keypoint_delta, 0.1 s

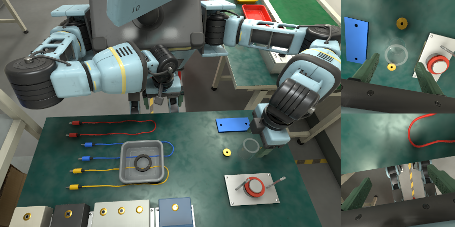R -13 597 436, 1 100 0, -99 1 -11, 110. L 270 543 262, 0 100 -1, 7 -1 -100, 72. Base. Camera 644, 2 83 55, 100 -2 0

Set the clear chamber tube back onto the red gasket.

R500500500 L500499504500501502500500502
